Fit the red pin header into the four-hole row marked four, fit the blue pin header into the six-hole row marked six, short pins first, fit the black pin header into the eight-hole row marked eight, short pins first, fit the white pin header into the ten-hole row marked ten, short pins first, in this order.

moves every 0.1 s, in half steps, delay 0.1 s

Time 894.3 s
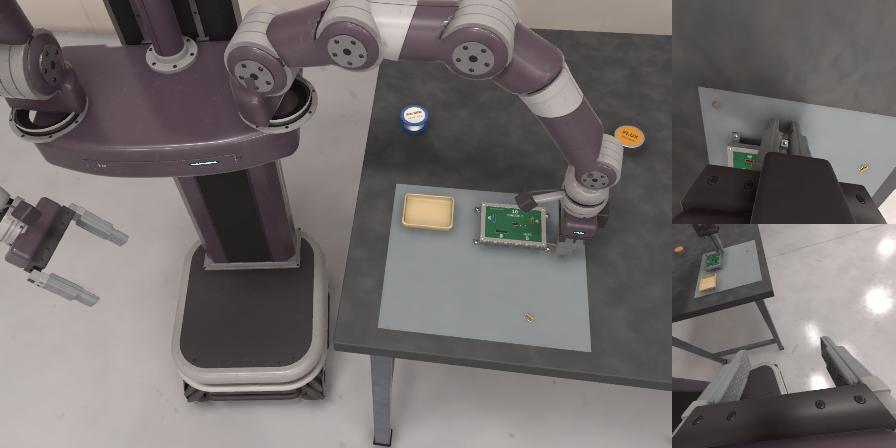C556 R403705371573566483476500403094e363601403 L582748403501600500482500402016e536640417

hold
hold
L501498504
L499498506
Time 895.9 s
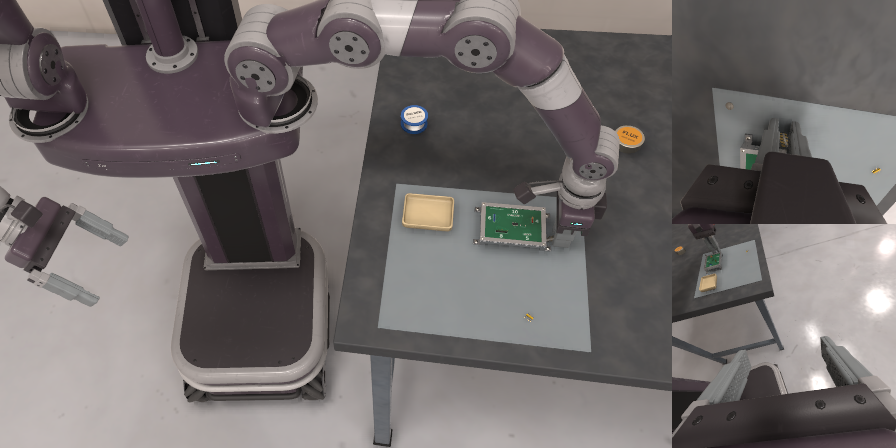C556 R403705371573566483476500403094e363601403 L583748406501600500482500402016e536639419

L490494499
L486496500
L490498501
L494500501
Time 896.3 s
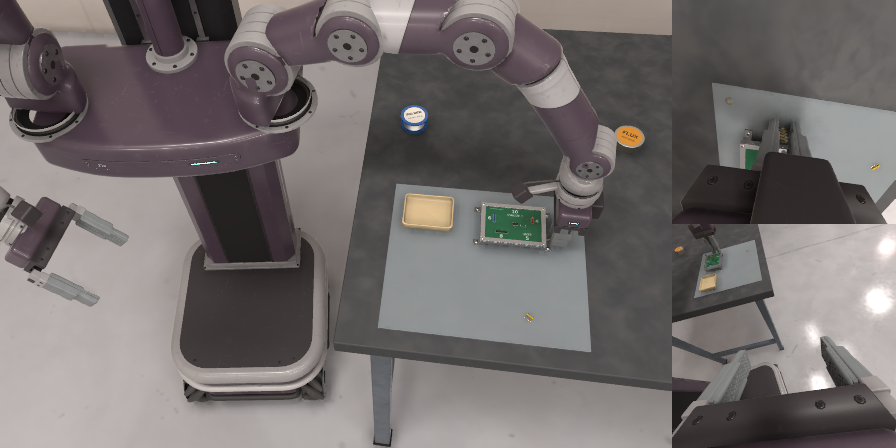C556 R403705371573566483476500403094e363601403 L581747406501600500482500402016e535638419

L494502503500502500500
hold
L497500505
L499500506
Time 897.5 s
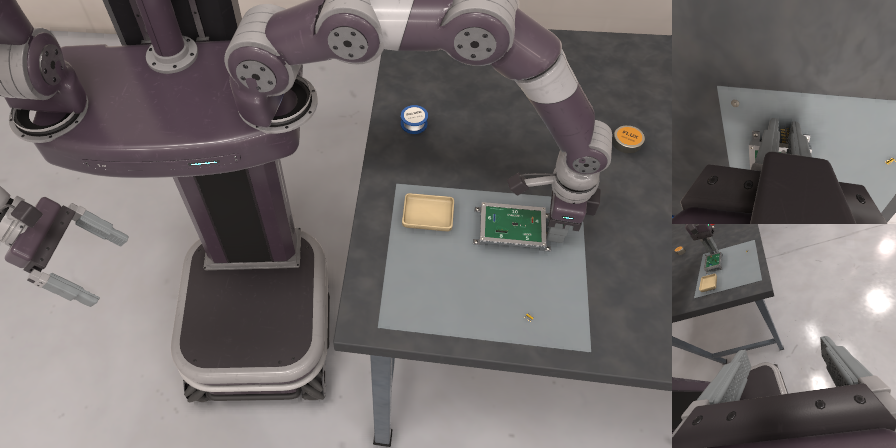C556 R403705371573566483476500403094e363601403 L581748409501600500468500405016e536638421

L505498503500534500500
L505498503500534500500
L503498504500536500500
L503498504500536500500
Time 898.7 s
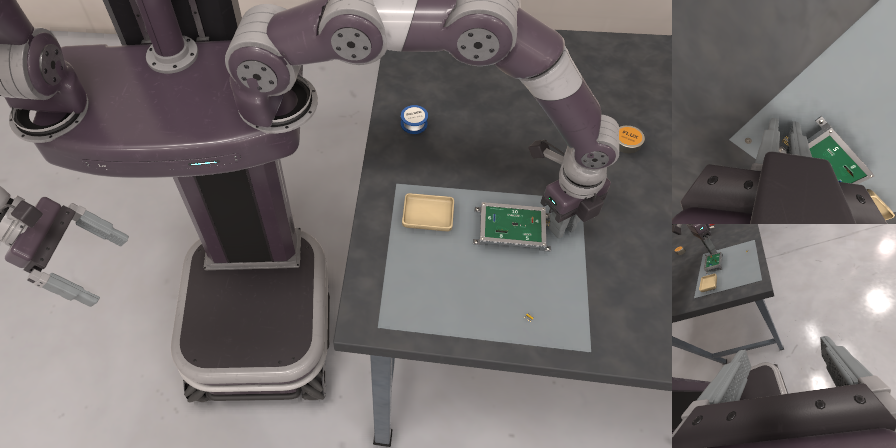C556 R403705371573566483476500403094e363601403 L584748411500600499409500459016e537640422

L507498503
L509496505
L507496505500500498500
L505498503
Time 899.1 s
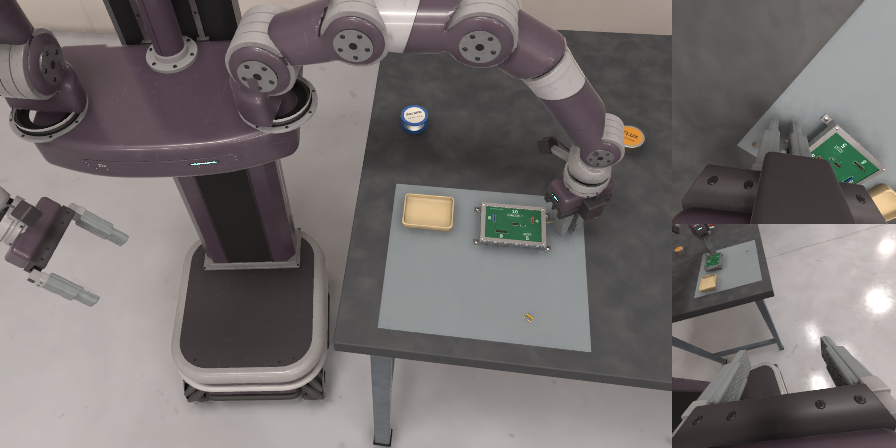C556 R403705371573566483476500403094e363601403 L586748412500600499407500463016e538641423

hold
hold
hold
L500492500
L500486500500498500500
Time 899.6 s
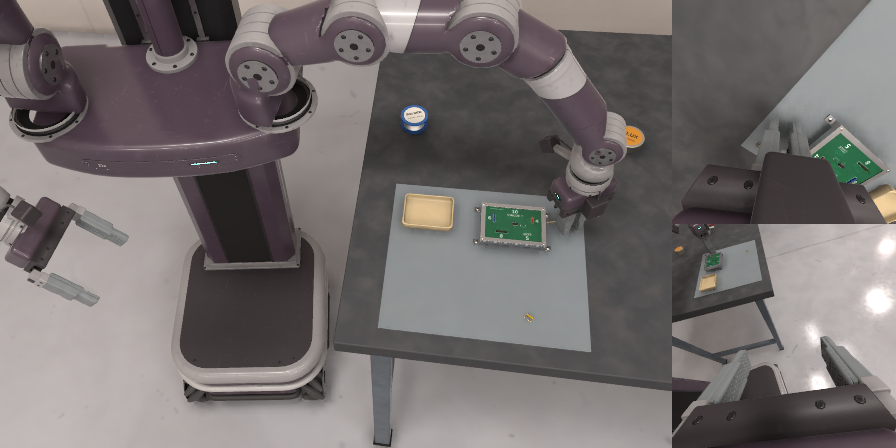C556 R403705371573566483476500403094e363601403 L587748412501600499407500463016e538641423

L500488500500482500500
L498494502500464500492
L497496505500450500500
L495496507498442500500
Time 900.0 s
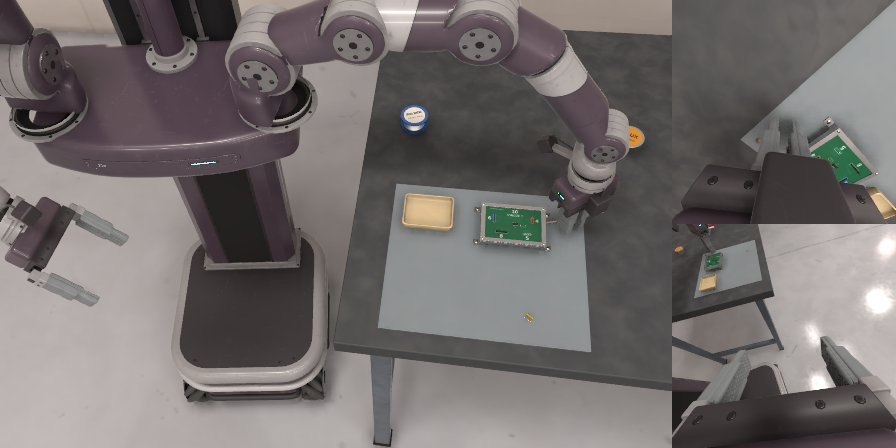C556 R403705371573566483476500403094e363601403 L587746412501600500416500446006e537640423

L493498507498438500500
L491498509500434500500
L491498509500434500500
L493500509500436500500
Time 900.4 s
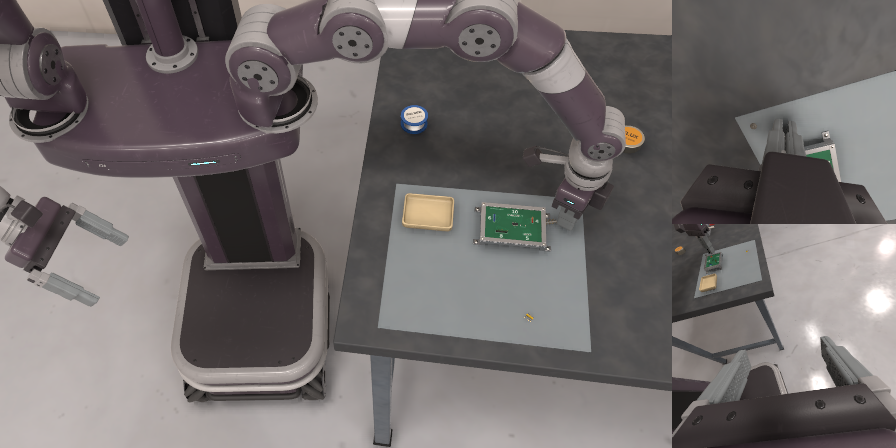C556 R403705371573566483476500403094e363601403 L586746414501600500452500412006e537639424

L493500509500436500500
L493500507498438500500
L497500505498446498500
L498500502500458500500
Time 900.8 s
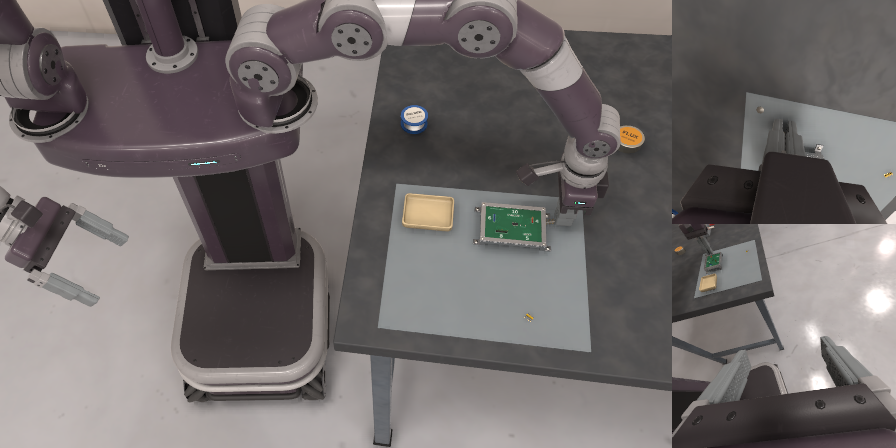C556 R403705371573566483476500403094e363601403 L585747416501600499498499400006e537638425

L496498501500478500500
L498498500500494500500
hold
hold
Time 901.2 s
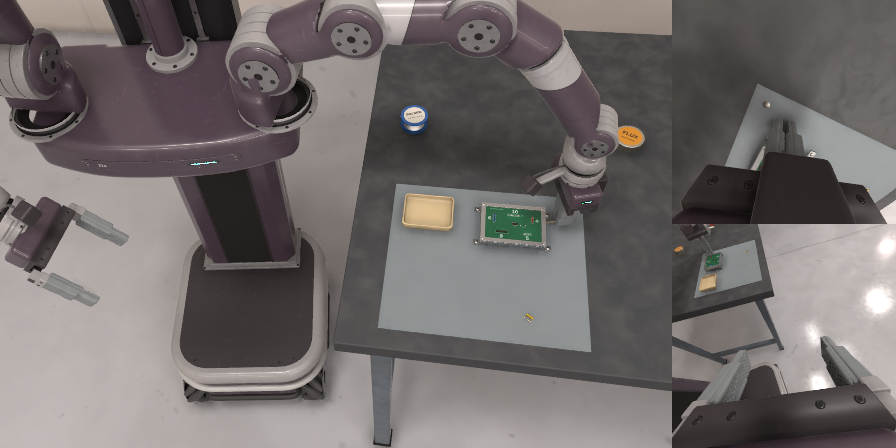C556 R403705371573566483476500403094e363601403 L585747416501600500513500401006e537639425

L498500500
L496504501
hold
L498500500
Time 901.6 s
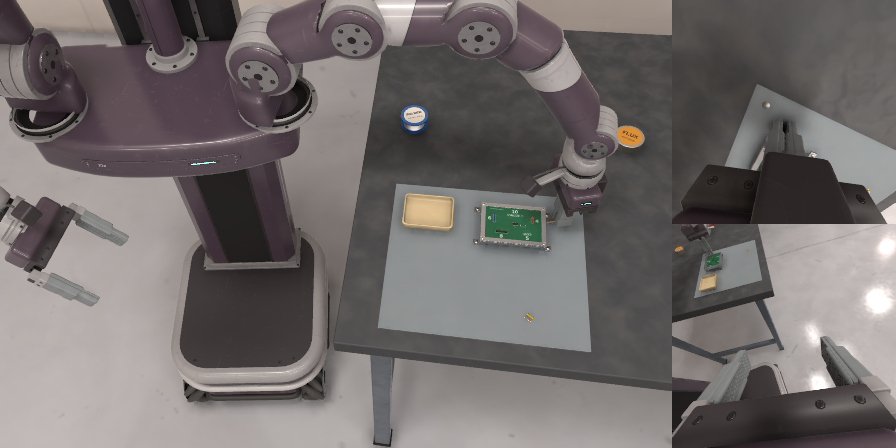C556 R403705371573566483476500403094e363601403 L584748416501600500512500401006e537639425

L498500498
L497498496
L497498494
L495498493
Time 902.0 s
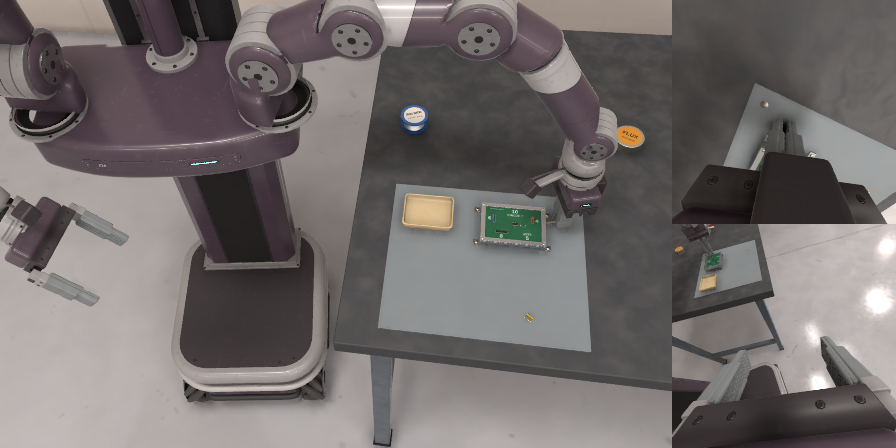C556 R403705371573566483476500403094e363601403 L584748415501600500512500401006e537639424

L493498493500496500500
L491498495500492500500
L490498497500488500500
L490498497500480498500
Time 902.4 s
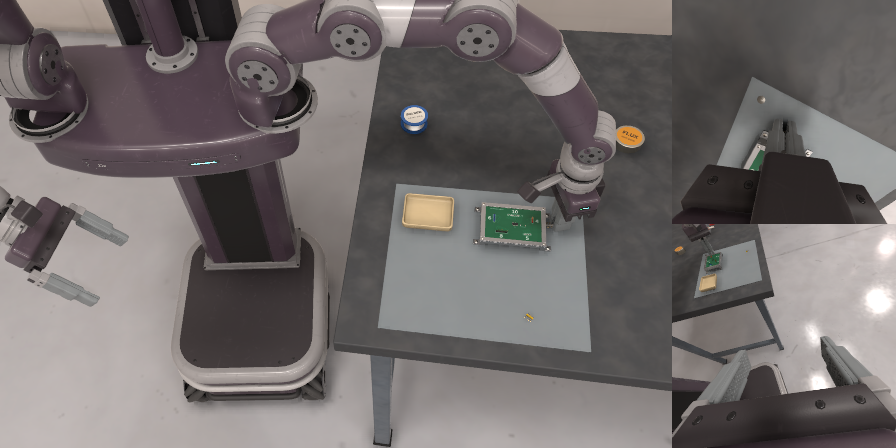C556 R403705371573566483476500403094e363601403 L583748413501600500518500402006e536639423

L492498497500472498500
L494498499500468500500
L498498498500464500500
L499498496498464500500
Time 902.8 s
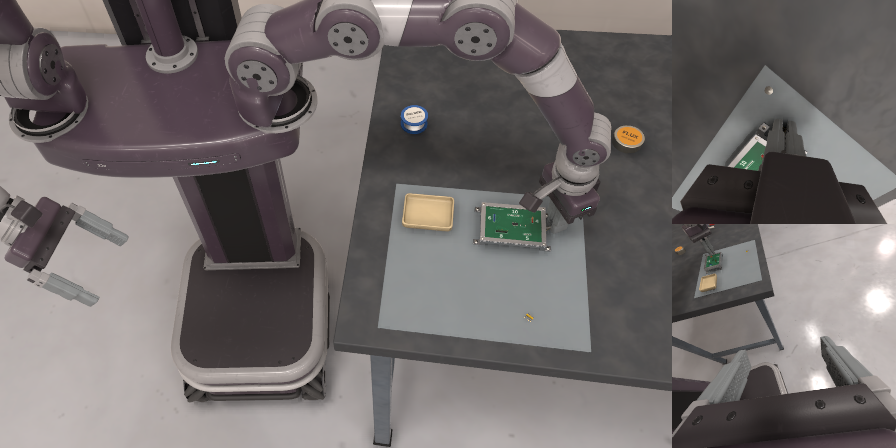C556 R403705371573566483476500403094e363601403 L582748413502600501542500409006e536638423

L497498496498464500500
L498498498500464500500
L497498496500466500500
L499498496500466500500
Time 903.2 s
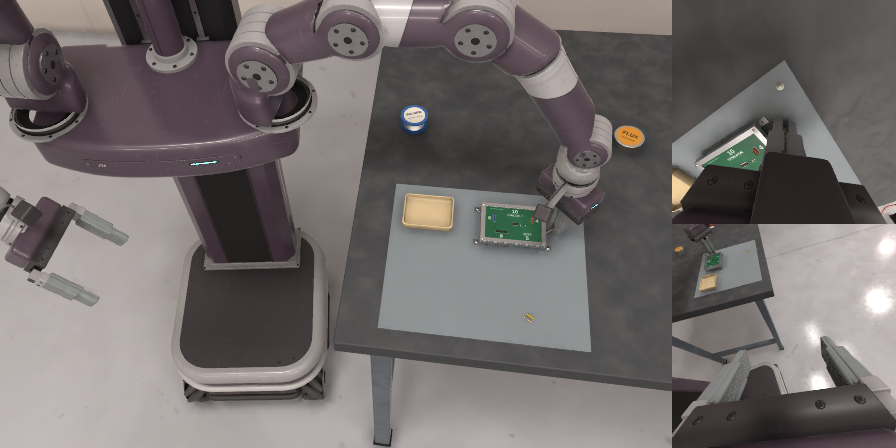C556 R403705371573566483476500403094e363601403 L582748412501600500565500424006e536638422

L499498496500470500500
L499498494500476498500
L501498494500486498500
L501498494500494500500
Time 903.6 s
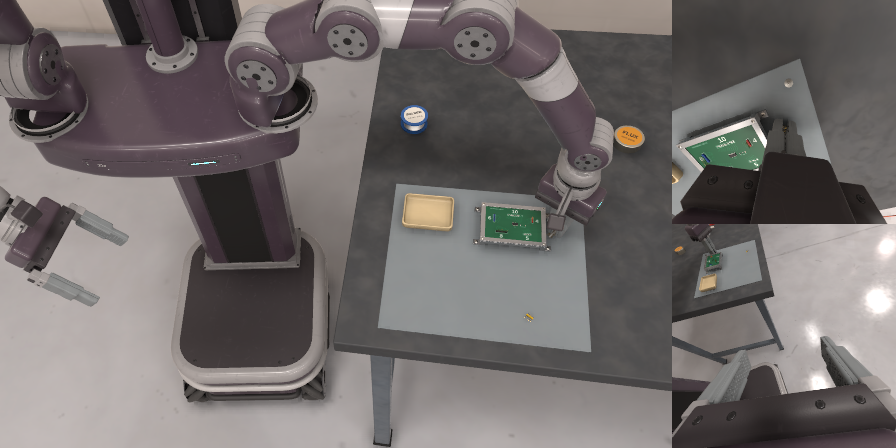C556 R403705371573566483476500403094e363601403 L582748411501600501578499437006e536639421

L503498492
L505498491
L505498493
L503498493
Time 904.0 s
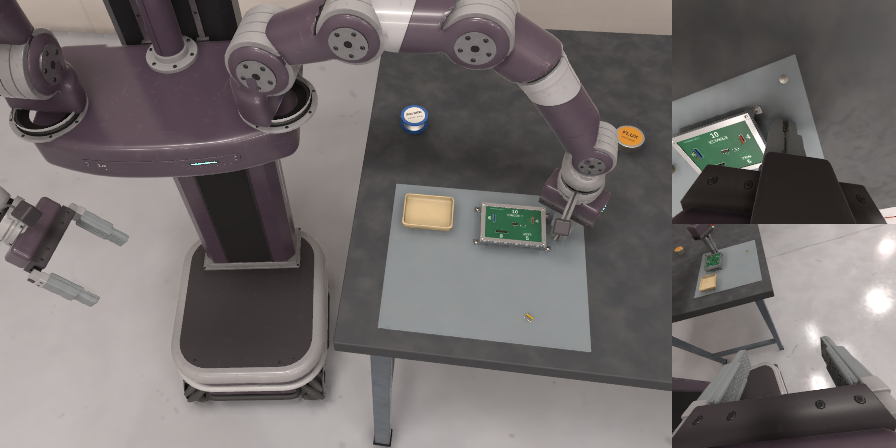C556 R403705371573566483476500403094e363601403 L583748409501600501578500438006e536640420

L505498493
L507498493
L505498493
L503498495
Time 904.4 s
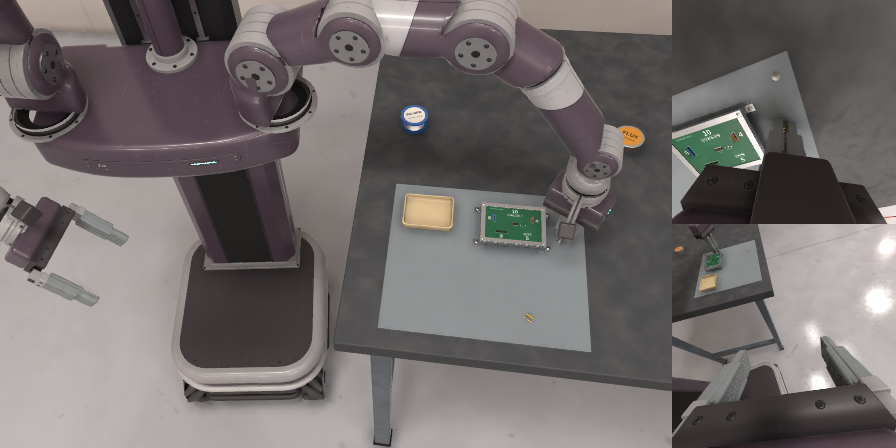C556 R403705371573566483476500403094e363601403 L585748407501600501578500438006e536641419

hold
hold
hold
L498494500
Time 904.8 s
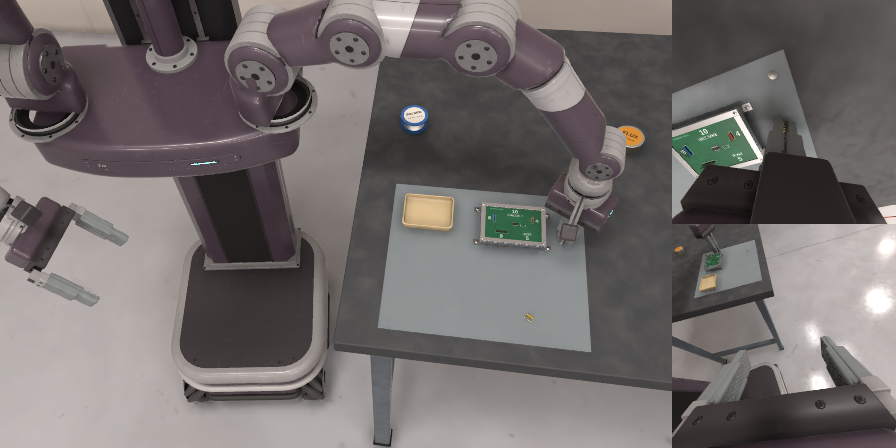C556 R403705371573566483476500403094e363601403 L585748407501600501578500438006e536641419

L498492500
L498494502498500500500
L499496506496502499510
L499498508
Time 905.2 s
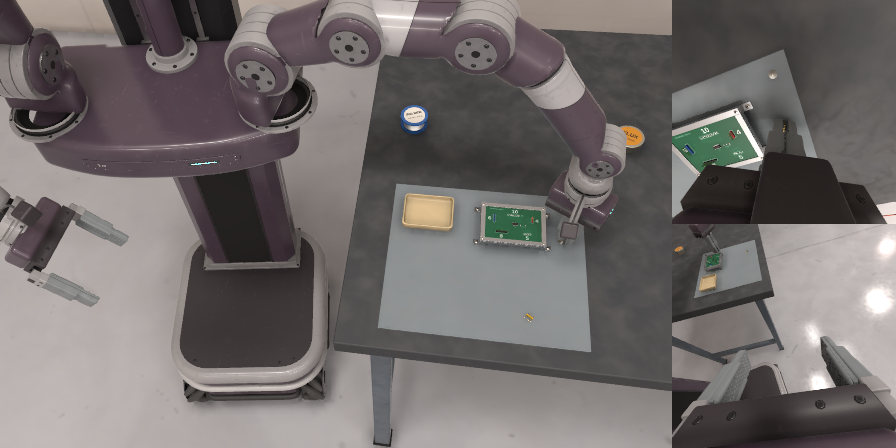C556 R403705371573566483476500403094e363601403 L585747407502600499578498437015e536640420

L497500507498502500500
L498502502
L498504502
hold
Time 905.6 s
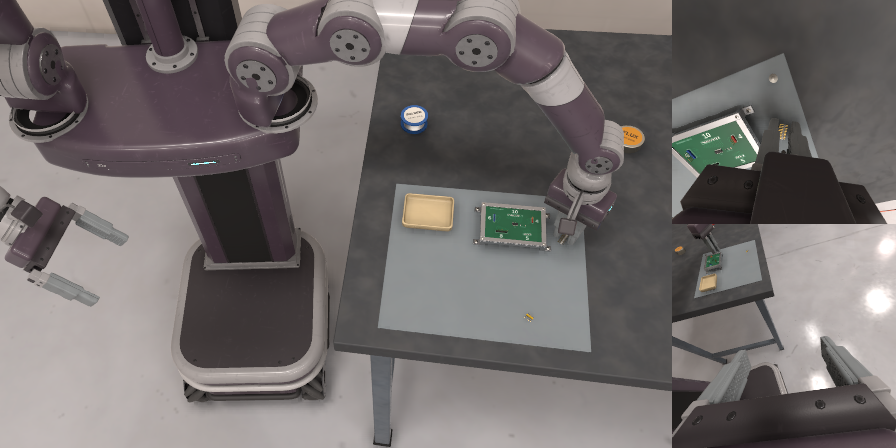C556 R403705371573566483476500403094e363601403 L585748408501600499577498436016e537641421

L498500500
L498500500
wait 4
L498500500
L498500500500500500497
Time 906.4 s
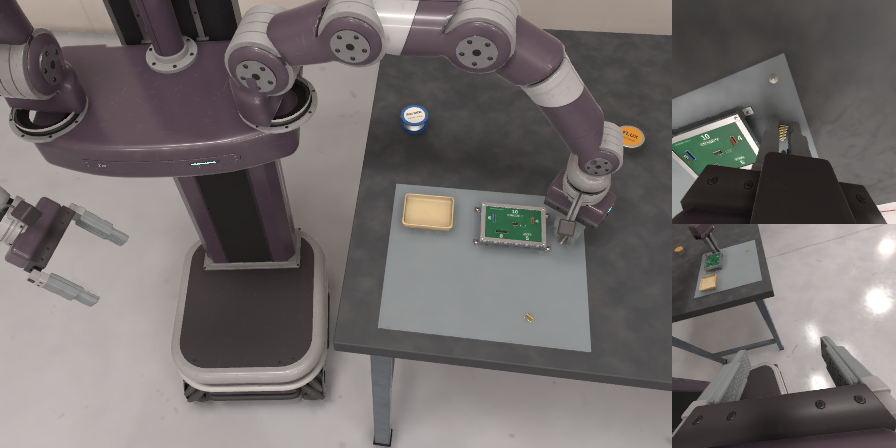C556 R403705371573566483476500403094e363601403 L585748408501600499577498436016e537641421

hold
L500500500500500498497
hold
R500498500 L500500500500500500497
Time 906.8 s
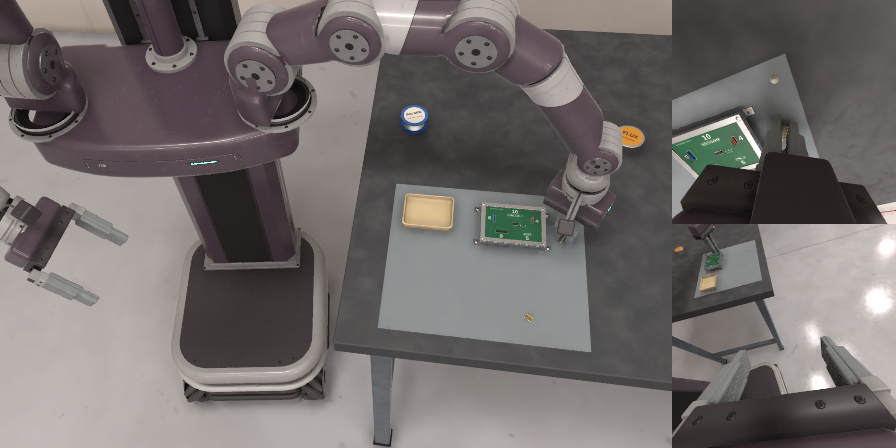C556 R402705371573566483476500403094e363601403 L585748408502600499577498436011e537641421

hold
L498502500
hold
hold
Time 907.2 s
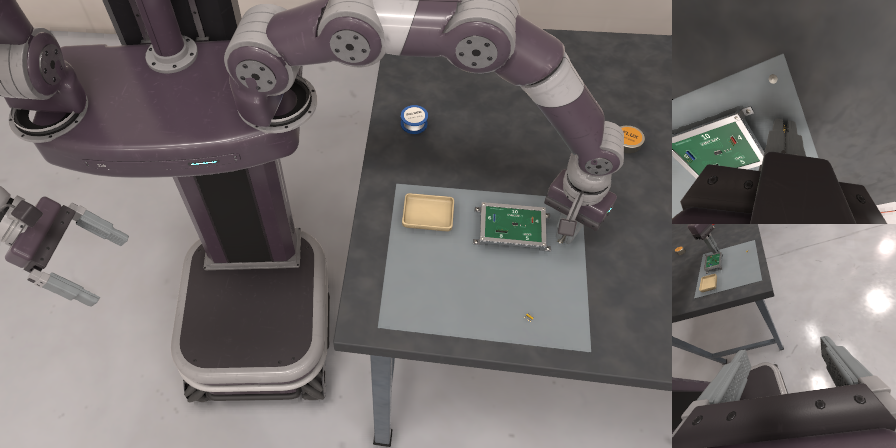C556 R403704371573566483476500403094e363600403 L585748408501600499577498436005e537641420

hold
L498494500
L498486500500504498500
L500482500505516491500
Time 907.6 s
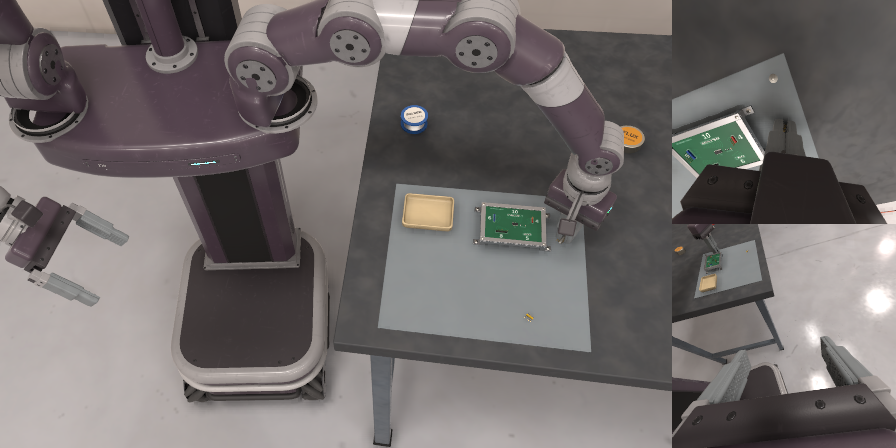C556 R403705371573567483476500403094e363601403 L585747408502600499576498435005e536640421

L502484500512532482500
L502486500517548475500
L504484497518560471531
L505486495518572469500
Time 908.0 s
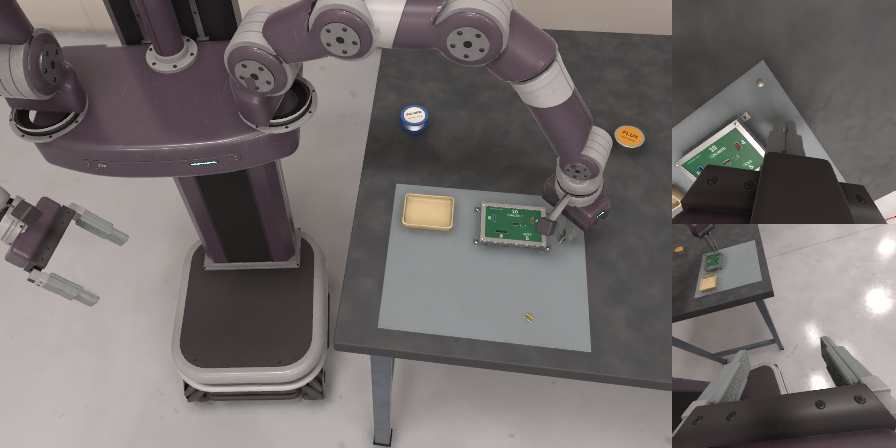C556 R403705371573566483476500403094e363601403 L586744407520598506549495413009e532634417

Re500500502 L505486493516582469500e486474498
L503490492511588474500
L501494492505590479500
L497498496501584482500
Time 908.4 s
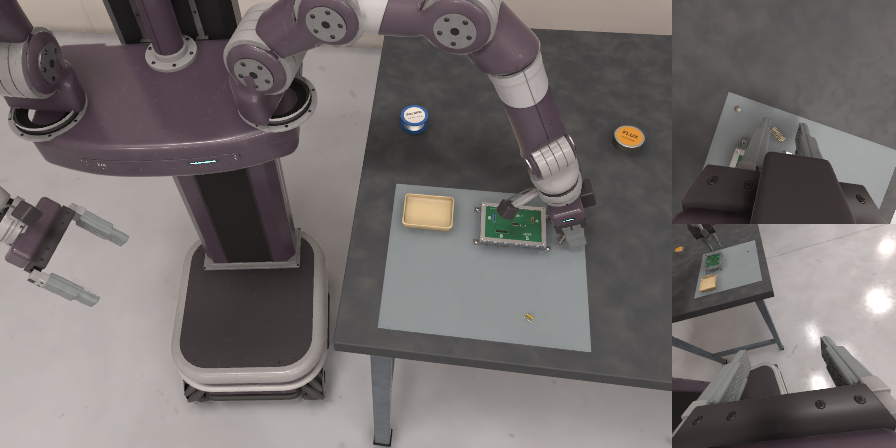C556 R403705371573566483476500403094e363601403 L588742405541591493484499401036e528631420

L496498499498576486500
L496500501497564490500
L498504502495548493500
L500502502495526497500
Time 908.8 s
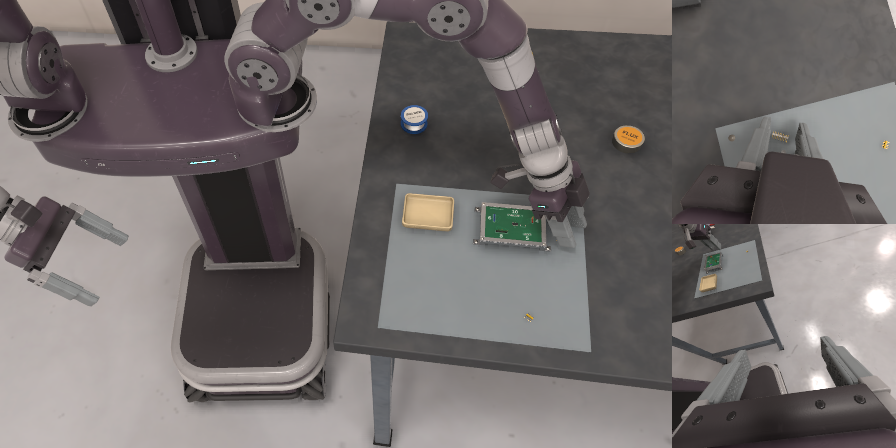C556 R403704371573566483476500403094e363601403 L587743405539587471439500421036e528633428

L498498502498508498500
hold
L498496500500500500500
hold
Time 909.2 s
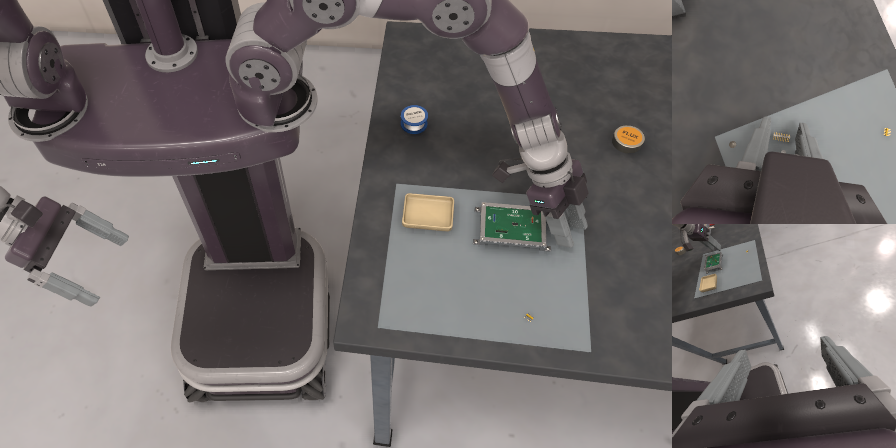C556 R403704371573566483476500403094e363601403 L587743405538587468436500423036e529633429

hold
Re501504510 L498508502500498498497
L496518503500496498496
L494516501
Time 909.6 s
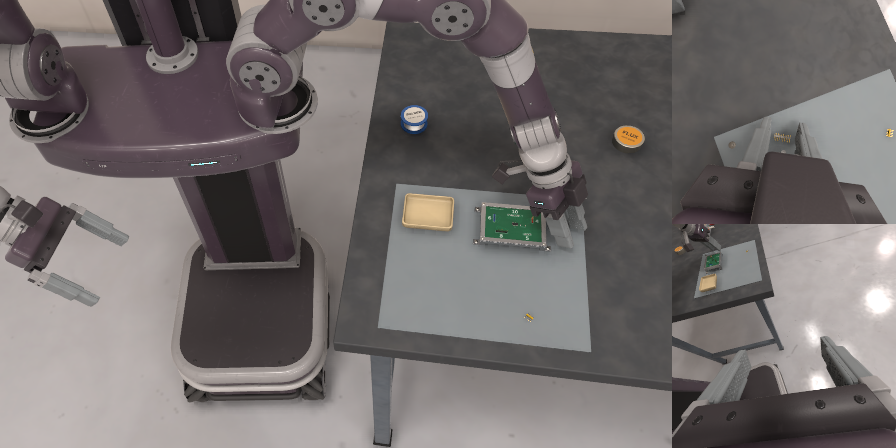C556 R403705371573567483476500403094e363601404 L587745405539587469437500422032e528636429

L496508501
hold
hold
L498500502500500500497
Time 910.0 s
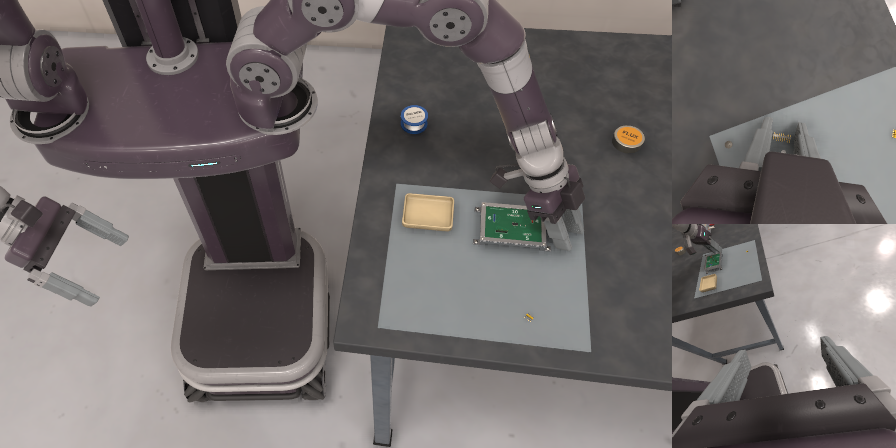C556 R403704371573566483476500403094e363601404 L586747405539587469437500422032e528637429

hold
L498500500500500500497
hold
L498500500500500500497
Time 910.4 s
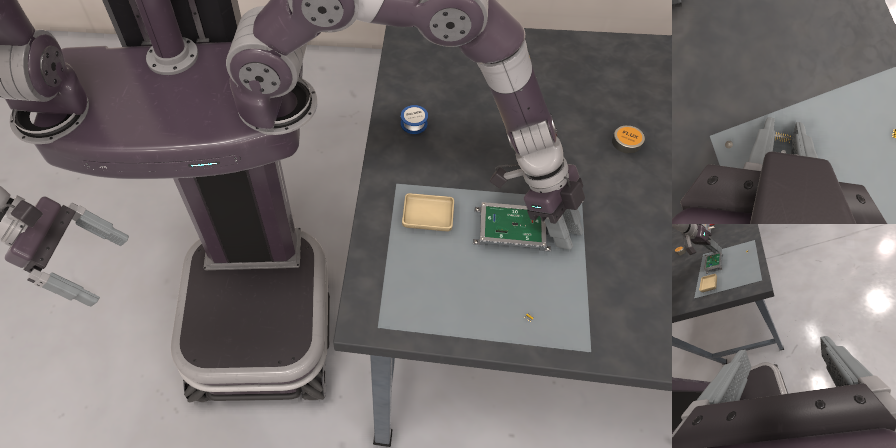C556 R403704371573566483476500403094e364601404 L586747405539587469437500422026e528637429

hold
hold
L502494500
L503488495
L497488482496498503500
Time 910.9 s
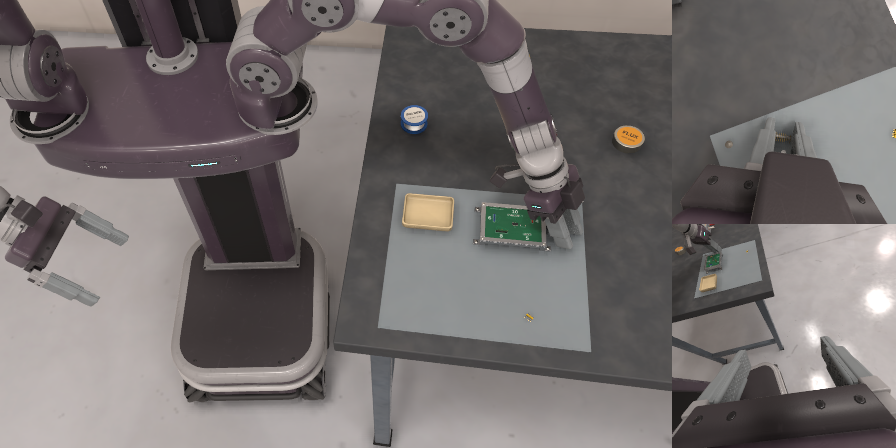C556 R403704371573566483476500403094e364601404 L587746405539587469437500422025e528636429

L489490465491498505500
L475492449487496508500
L459490437483494508500
L438490434483492508500
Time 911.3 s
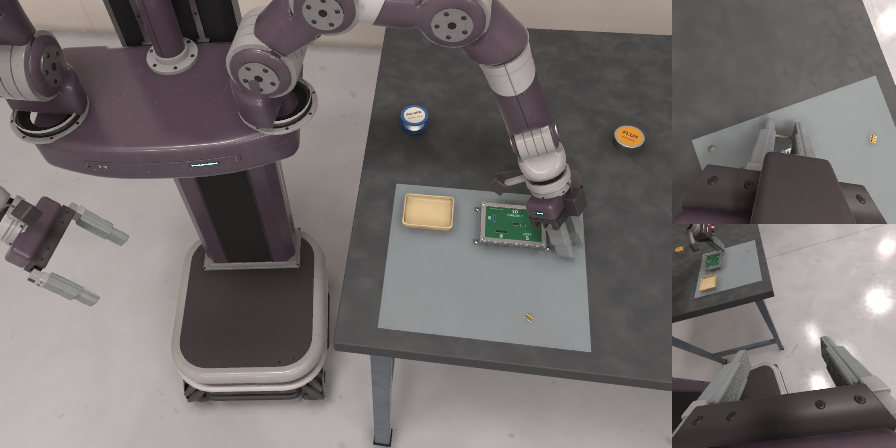C556 R403704371573566483476500403094e363601404 L583744396536586463440492421025e527634424

L420490437485492510500
L408492446487490510500
L401494457491490507500
L398496466495490507500
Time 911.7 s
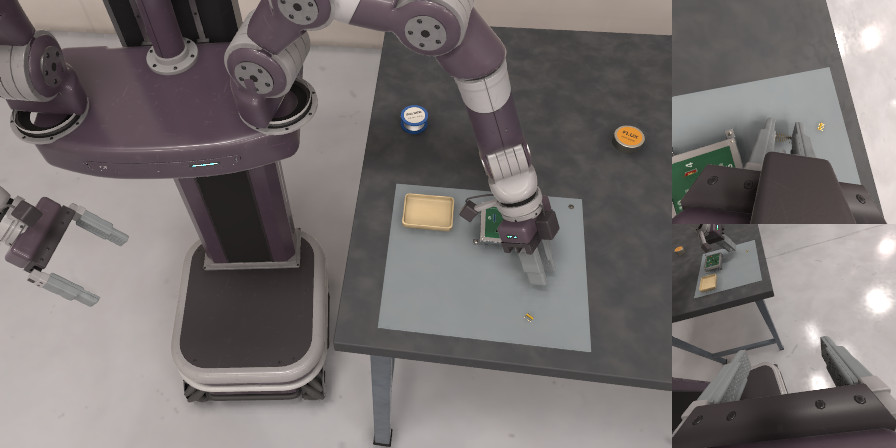C556 R403705371573567483476500403094e363601404 L565743383533584458447479418025e516631418

Re500500498 L397500472497488505500e423494485
Re499500496 L396500478500488502500e413498488
Re499500496 L397500482504488501500e419494485
L401502486506488501500e436488475
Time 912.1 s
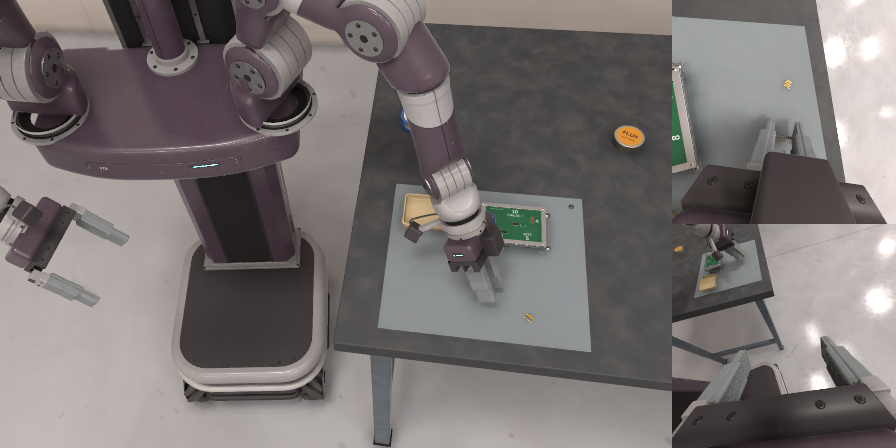C556 R403705371573567483476500403094e363601404 L543743377536585460456478413025e498629414

Re500500502 L408506491508488499500e451486465
L421508495512488498500
L433506495514488496500
L445506496515490494500
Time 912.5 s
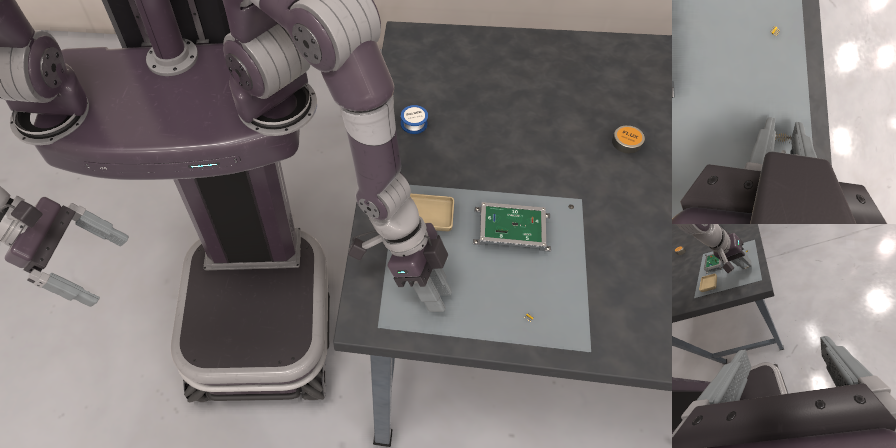C556 R403705371573566483476500403094e364601404 L524744374540587470465485408025e487627405

L455508498515490494500
L467506499515490494500
L480506501513494494500
L490506501508496497500
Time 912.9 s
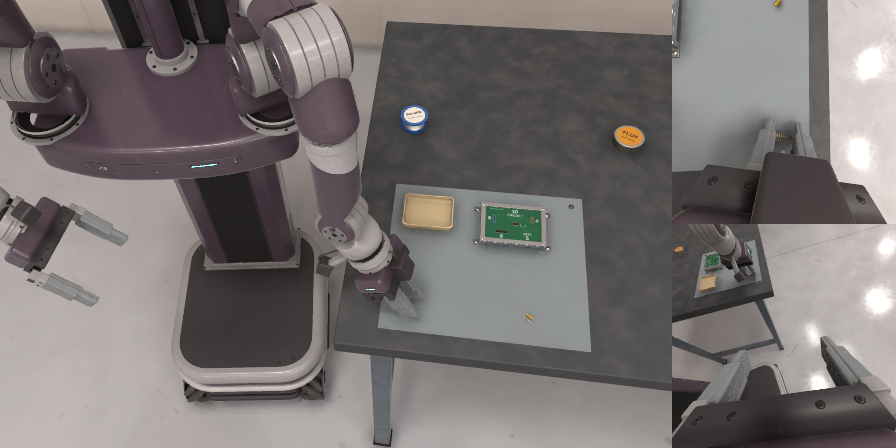C556 R403705371573566483476500403094e363601404 L515745374547587484471498404025e482627394

L498504502
L500502502
L498500502500500500511
hold
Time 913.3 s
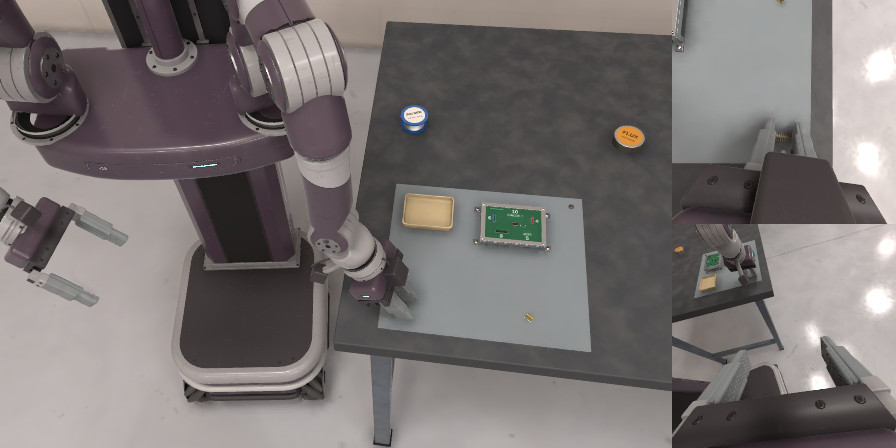C556 R403705371573566483476500403094e363601404 L514747374548587486472500404026e482628393

hold
hold
L500498500
L500486500
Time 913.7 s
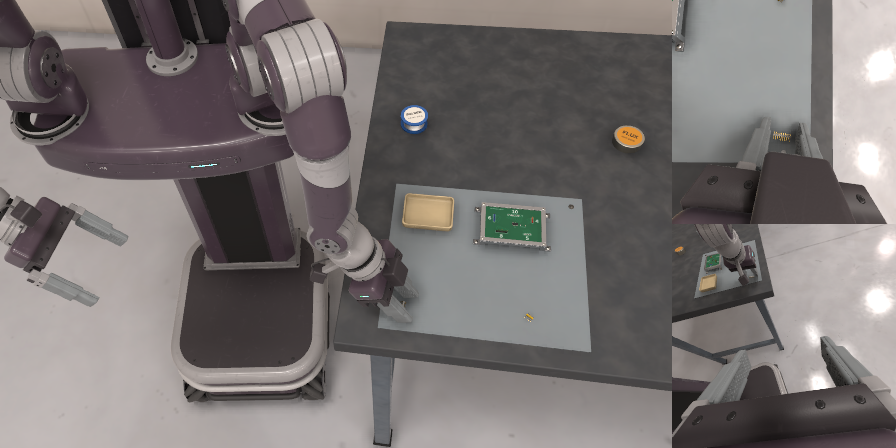C556 R403705371573566483476500403094e363601404 L514747374548587487472500404036e482628393

L500476502
L500480502
hold
hold
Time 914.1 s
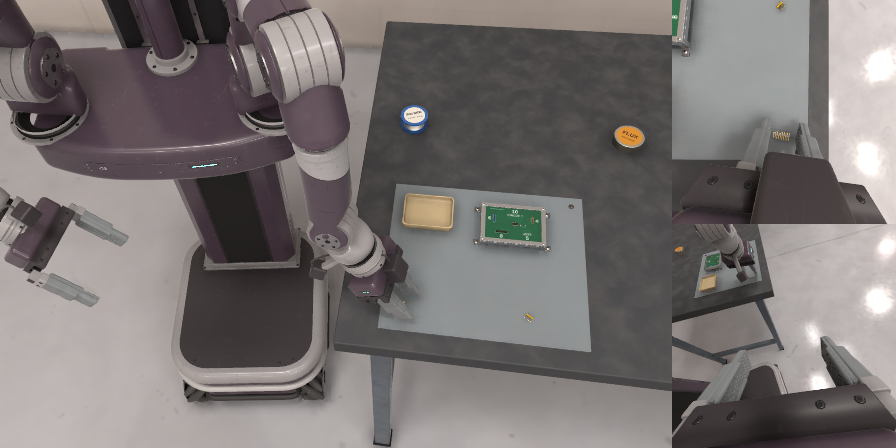C556 R403705371573566483476500403094e363601404 L514743374548587486472500404036e481625394

hold
hold
R510500499491482505500 L503482510492512501500
R526502496483464510500 L509464519484522502500
R546504498476450514500 L519454534482526501500e512466585
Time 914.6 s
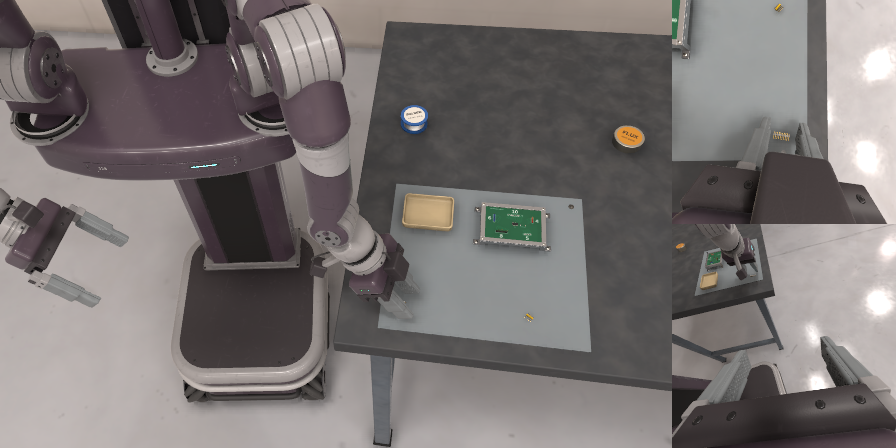C556 R404705370572568487486495401094e366601403 L515741375546586480466496406036e482622402

R564508495468438515500 L527452549484528500476e522462584
R582512494465432511500 L533452560486526500500e532460580
R596518496463432509500e562524483 L538452567488522500500e544458569
R601522500463434507500e565528489 L540454571492520499500
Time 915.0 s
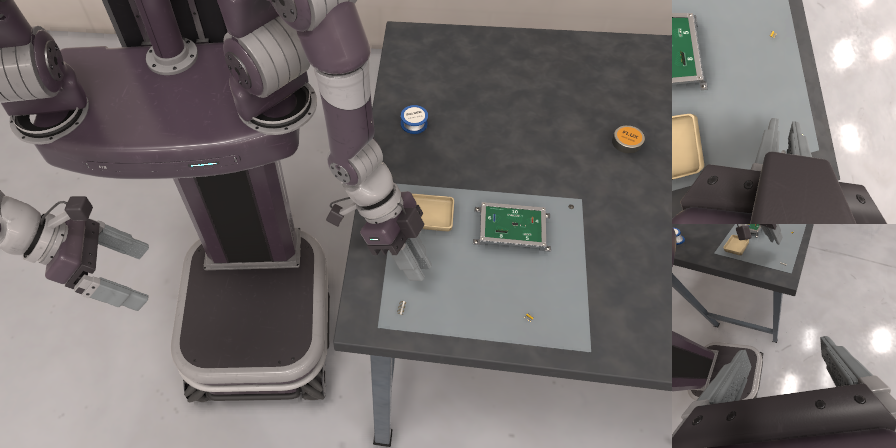C556 R420707369567574504534473410094e378604398 L521730386540583461448485416012e489613420

R602520504466440503500 L543456573493520497500
R602522504468444501500 L543458575495518497500
R602524504467448499460 L541462573497516496500
R602524506467450497460 L540466567497514494500
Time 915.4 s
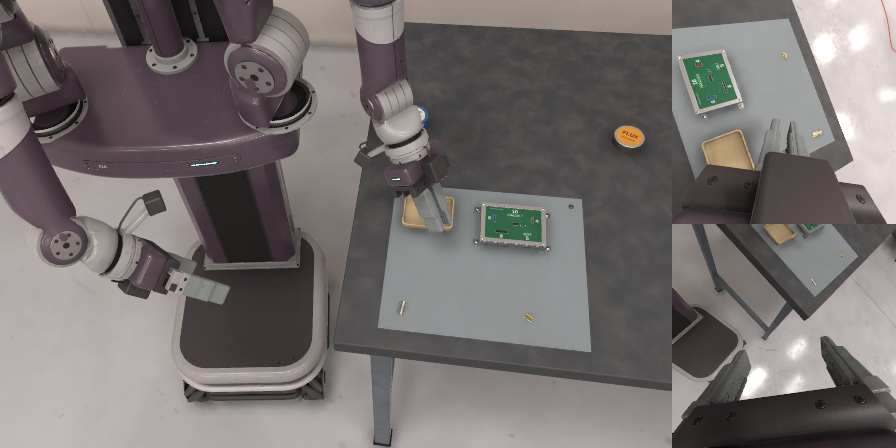C556 R443713369560579514570456445089e393611395 L530720402535580451436482425012e496606435

R600526506467450497463 L537470559499512494500
R600528506467452497500 L532476552503512495500
R600528506467454495500 L526480543503510495500
R600528506465452495500 L519484536505510493500
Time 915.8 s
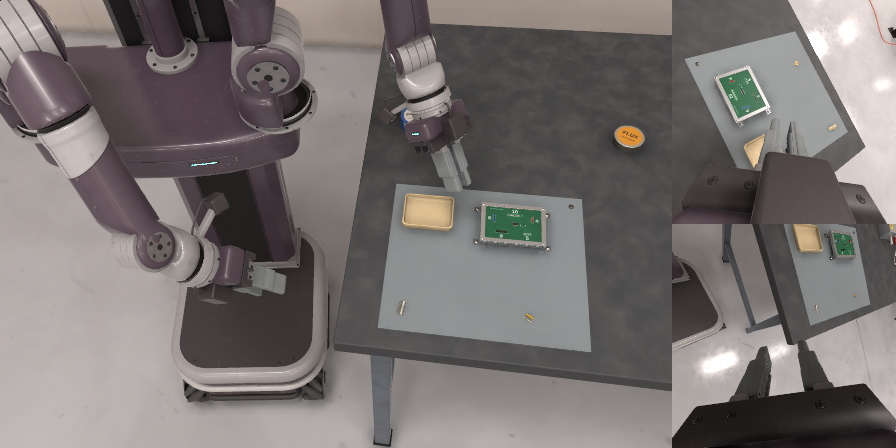C556 R467720370555582517583446487037e408620395 L538714415532579448428485432012e499602444

R598530506463452495500 L514486526507512493500
R598532508461452495500 L508492515505508495500
R598534508459450498500
R592534507457450498500 L500498500
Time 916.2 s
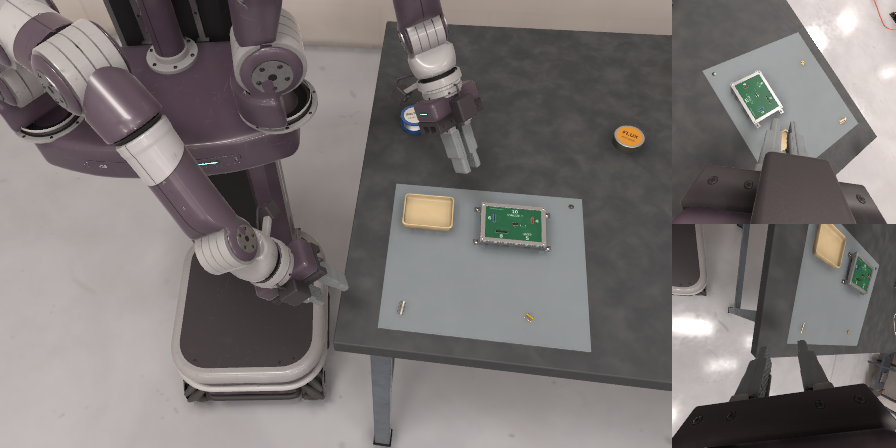C556 R489727372551585514578448534037e422632397 L541712420532580449423490437012e498601446

R584532506457452498500
R572532506456452500500
R559530506456454502500
R547528503456456504500
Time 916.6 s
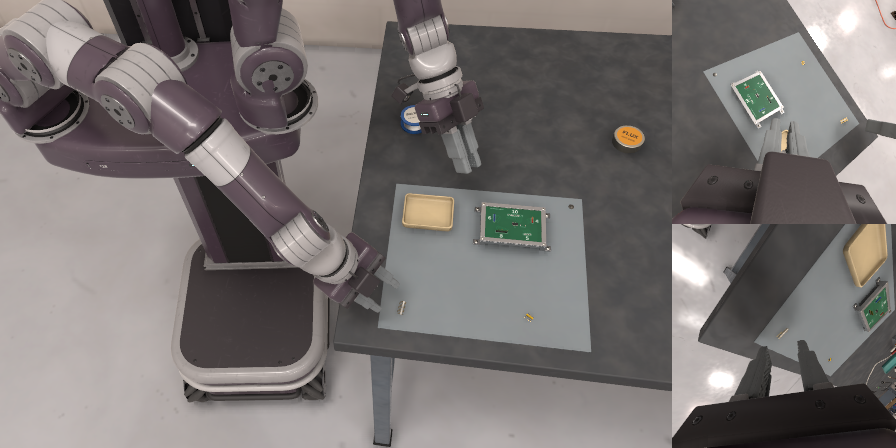C556 R507735373546589504557467575037e433644401 L541712419532580449423490437012e498601445

R535526503458458504500
R520522501462464505500
R510516499466472505500
R502508502480484503500
